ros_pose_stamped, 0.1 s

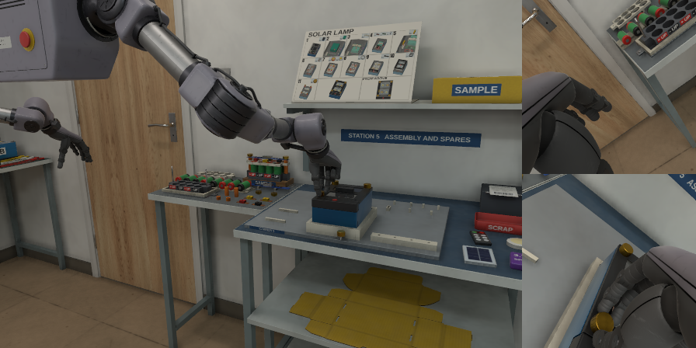R 419 -533 128, -1 0 -100, 100 -3 -1, 14, tips 14 34 124, 22 65 125, 5 61 125, -11 40 60, -27 38 54. L 274 359 178, 0 0 -100, -100 0 0, 96, tips 15 12 123, 26 -105 124, 5 -106 125, -16 -106 122, -40 -102 103. Base. Camera -634 -919 451, 85 47 -23, 48 -88 -3
right_pose: {position: {x: 0.4192, y: -0.5333, z: 0.1282}, orientation: {x: -0.717, y: -0.697, z: 0.005, w: 0.003}}
right_gripper: {position: 0.0138}
right_thumb: {thumb_x: 0.0140, thumb_y: 0.0339, thumb_z: 0.1236}
right_index: {index_x: 0.0220, index_y: 0.0646, index_z: 0.1246}
right_middle: {middle_x: 0.0050, middle_y: 0.0610, middle_z: 0.1251}
right_ring: {ring_x: -0.0114, ring_y: 0.0400, ring_z: 0.0599}
right_little: {little_x: -0.0272, little_y: 0.0380, little_z: 0.0544}
left_pose: {position: {x: 0.2741, y: 0.3595, z: 0.1780}, orientation: {x: 0.707, y: -0.707, z: 0.000, w: 0.000}}
left_gripper: {position: 0.0960}
left_thumb: {thumb_x: 0.0150, thumb_y: 0.0120, thumb_z: 0.1231}
left_index: {index_x: 0.0259, index_y: -0.1054, index_z: 0.1244}
left_middle: {middle_x: 0.0050, middle_y: -0.1062, middle_z: 0.1253}
left_ring: {ring_x: -0.0161, ring_y: -0.1064, ring_z: 0.1217}
left_little: {little_x: -0.0397, little_y: -0.1020, little_z: 0.1032}
base: {forward: 0.0000, left: 0.0000, turn_left: 0.000}

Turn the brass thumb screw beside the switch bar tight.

right_pose: {position: {x: 0.4219, y: -0.5310, z: 0.1292}, orientation: {x: -0.855, y: -0.519, z: 0.000, w: 0.001}}
right_gripper: {position: 0.0000}
right_thumb: {thumb_x: 0.0169, thumb_y: 0.0486, thumb_z: 0.1188}
right_index: {index_x: 0.0212, index_y: 0.0584, index_z: 0.1228}
right_middle: {middle_x: 0.0050, middle_y: 0.0528, middle_z: 0.1216}
right_ring: {ring_x: -0.0114, ring_y: 0.0404, ring_z: 0.0586}
right_little: {little_x: -0.0272, little_y: 0.0391, little_z: 0.0527}
left_pose: {position: {x: 0.2745, y: 0.3598, z: 0.1782}, orientation: {x: 0.707, y: -0.707, z: 0.000, w: 0.000}}
left_thumb: {thumb_x: 0.0150, thumb_y: 0.0119, thumb_z: 0.1231}
